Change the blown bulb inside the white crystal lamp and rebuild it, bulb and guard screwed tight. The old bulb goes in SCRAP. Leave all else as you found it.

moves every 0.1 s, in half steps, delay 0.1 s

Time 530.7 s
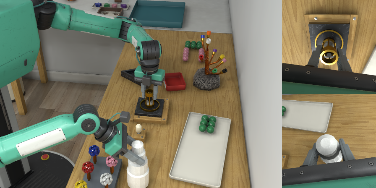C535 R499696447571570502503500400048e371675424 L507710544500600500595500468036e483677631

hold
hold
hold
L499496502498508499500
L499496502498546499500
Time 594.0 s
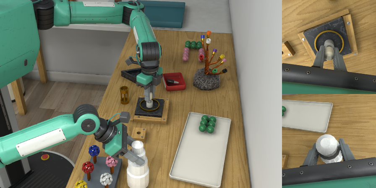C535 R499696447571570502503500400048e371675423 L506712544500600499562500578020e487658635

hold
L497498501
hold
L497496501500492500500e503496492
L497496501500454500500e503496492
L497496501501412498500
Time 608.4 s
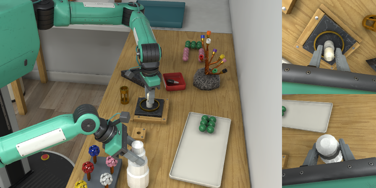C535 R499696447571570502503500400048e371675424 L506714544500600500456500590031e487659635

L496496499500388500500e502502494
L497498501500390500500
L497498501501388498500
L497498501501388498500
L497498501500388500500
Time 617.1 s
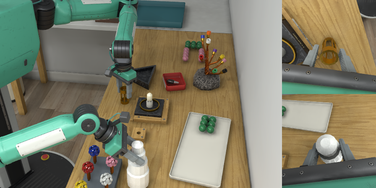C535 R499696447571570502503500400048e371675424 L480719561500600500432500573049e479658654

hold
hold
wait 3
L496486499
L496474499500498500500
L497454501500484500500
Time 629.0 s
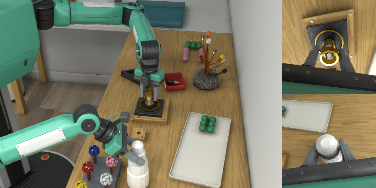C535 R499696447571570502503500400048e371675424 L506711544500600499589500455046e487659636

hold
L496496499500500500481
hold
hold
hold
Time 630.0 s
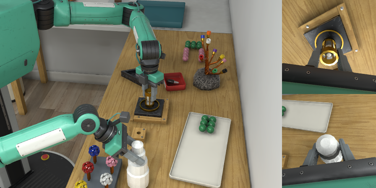C535 R499696447571570502503500400048e371675424 L506710544500600499564500423036e487659635

L497498501498610499500e502492497
L497498501498610499500
L497498501498610499500
L497498501498610499500
L496498499498608499500
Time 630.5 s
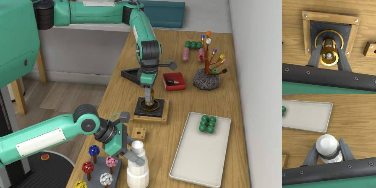C535 R499696447571570502503500400048e371675424 L506711544500600500467500406036e487657635

L496498499500608500500
L496498499499610502500e502492497
L496498499499610502500
L496496499499610502500
L496496499499610502500
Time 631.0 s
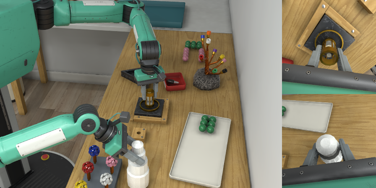C535 R499696447571570502503500400048e371675424 L506711544500600500402500479036e487656635

L496496499499610502500
L496496499500608500500
L496496499500608500500e504490491
L496496499502610501500
L496496499502610501500
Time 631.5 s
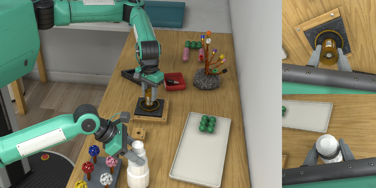C535 R499696447571570502503500400048e371675424 L506711544501600500431501572036e488655636

L496496499502608501500
L496496499502608501500
L496496499502610501500
L496496499500610500500
L496496499500610500500
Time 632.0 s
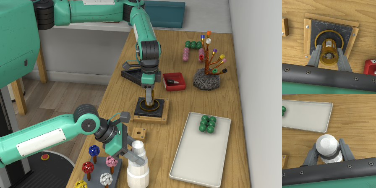C535 R499696447571570502503500400048e371675423 L506711544500600499526501597036e488654636

L496496499501610498500e503494492
L496496499501602498500
L496496499501564498500
hold
hold
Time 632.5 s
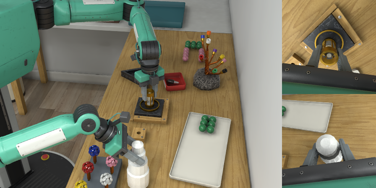C535 R499696447571570502503500400048e371675424 L506711544500600499587500549036e488653636

L497496501501500498500
hold
hold
L497496501501500498510
hold
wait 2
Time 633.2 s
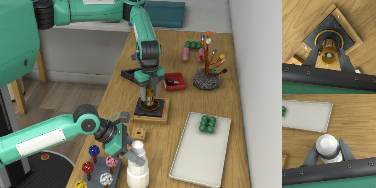C535 R499696447571570502503500400048e371675424 L506711544500600499588500548046e488653636

L497498501500492500500
L497498501500452500500
L496498502500412500500
L494498501500392500500
L497496501500390500500e502502494
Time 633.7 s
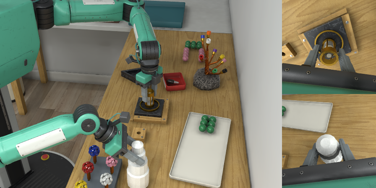C535 R499696447571570502503500400048e371675424 L506711544500600500559500581046e488654636

L498496499500388500500
L497496501500388500500
L496498499500388500500
L497498501500388500500e503498492
L497498501500390500500
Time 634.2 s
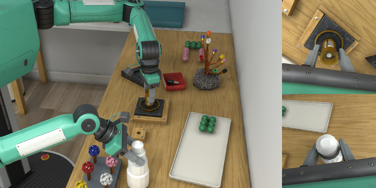C535 R499696447571570502503500400048e371675424 L506711544500600500459500591046e488655635

L497496501501388498500
L496496499501388498500
L496496499500388500500
L496498502500388500500
L497498501500390500500
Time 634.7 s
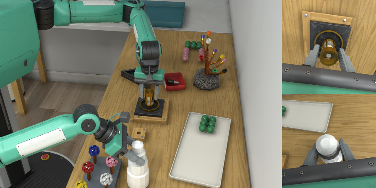C535 R499696447571570502503500400048e371675424 L506711544499600500401499511046e488655635

L497498501498390499500
L497498501501388498500e502502494
L497496501500388500500
L497496498500388500500
L496498499500388500500
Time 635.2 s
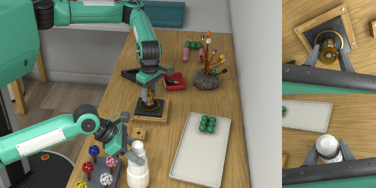C535 R499696447571570502503500400048e371675423 L506711544499600499440499420046e487656636

L497498501500388500500
L496498502500390500500e501504496
L497496501501390498500
L497496501501388498500
L497498501500392500500
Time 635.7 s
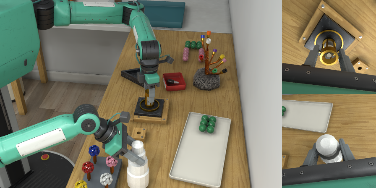C535 R499696447571570502503500400048e371675424 L506711544500600499540499408046e487658636

L497498501500410500500
L497496501500432500500e502502494
L496496499500462500500
hold
hold
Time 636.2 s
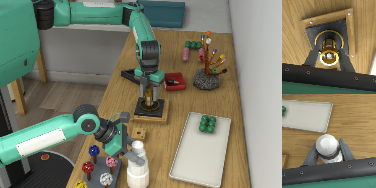C535 R499696447571570502503500400048e371675424 L506711544500600499586499449046e487659636

L497498501500500500481
hold
hold
hold
L497496501500508500500
L497496501500548500500
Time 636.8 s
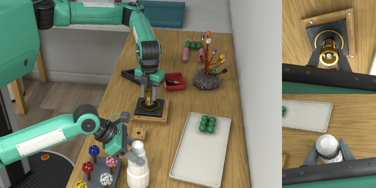C535 R499696447571570502503500400048e371675424 L506711544500600499586500449036e487659635

L497498501500588500500
L497498501500608500500
L497498501500612500500e503490495
L497496501500612500500
L497496501500610500500
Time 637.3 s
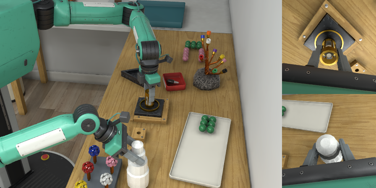C535 R499696447571570502503500400048e371675424 L506711544500600499527499404036e487658635

L497496501500610500500
L497496501500612500500
L497496501500612500500
L496496499500612500500
L496496499500612500500e502492497
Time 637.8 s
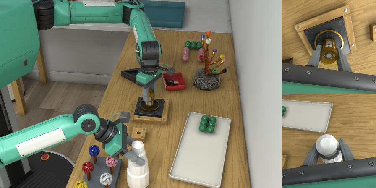C535 R499696447571570502503500400048e371675424 L506711544500600500431500428036e487657636

L496496499500612500500
L496496499500612500500
L496496499500610500500
L496496499500612500500
L496496499500612500500
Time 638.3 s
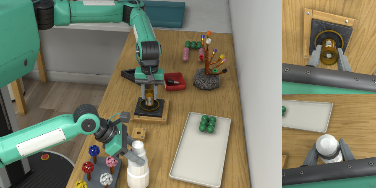C535 R499696447571570502503500400048e371675424 L506711544500600500403500523036e487656636

L496496499500612500500e504490491
L496496499500612500500
L496496499500612500500
L496496499500610500500
L496496499500612500500
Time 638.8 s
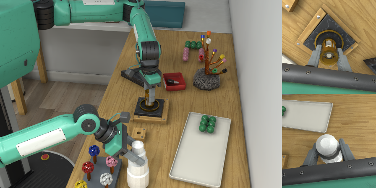C535 R499696447571570502503500400048e371675423 L506711544500600500471500596036e488654636

L496496499500612500500
L496496499500612500500
L496496499500608500500
L496496499500588500500e503494492
L496496499500564500500
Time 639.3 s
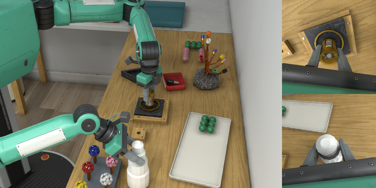C535 R499696447571570502503500400048e371675423 L506711544500600499568500574036e488654636

L496496499500536500500
hold
hold
L496496499500504500519
hold
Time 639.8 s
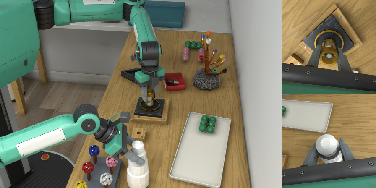C535 R499696447571570502503500400048e371675424 L506711544500600499586500551037e488653636

hold
hold
R497492501 L496496502500498500500
R496482502 L496486502500484500500
R494470501 L497472501501468498510
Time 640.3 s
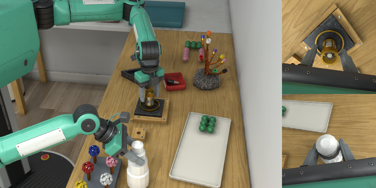C535 R499696447571570502503500400048e371675424 L506711544500600499586500550056e488653636

R494450501 L497446501501460498500
R496432507 L497426505498460499512
R499422523500498500500 L494422527494464494500
R501424542500496500500 L490430554492466487507
R503434564499494497500 L487446580488468482500
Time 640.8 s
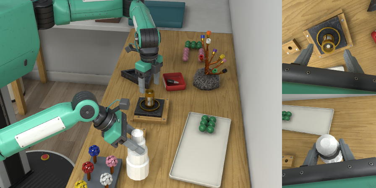C535 R499683449571571503504500400048e374669423 L506697546502600498565500576074e487648639

R504450584499492497500 L483462597486472478508
R506466595501492498500 L483472601484474477500
R506476603500490500500 L483472601481474478507
R506480603498490499500 L483470601481476478500
R504480602501490498500 L483470601480476479507
